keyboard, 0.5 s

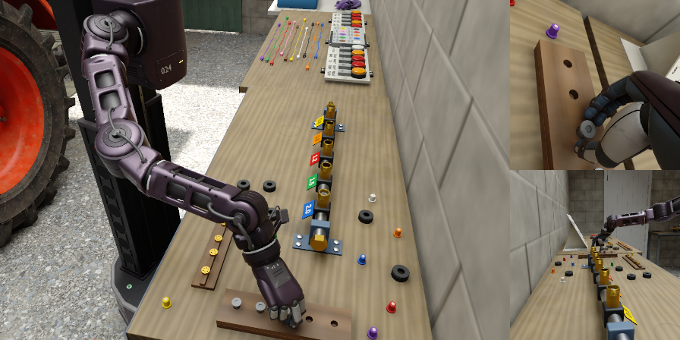R 56 616 402, 0 100 0, 61 0 -79, 24, tips 12 21 104, 20 57 105, 5 57 105, -9 34 55, -18 33 50. Base. Camera 1495, 0 60 80, 100 0 0

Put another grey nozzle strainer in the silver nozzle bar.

> f1 x9 thumb 0 5 0 index 0 -5 0 middle 0 -5 -1
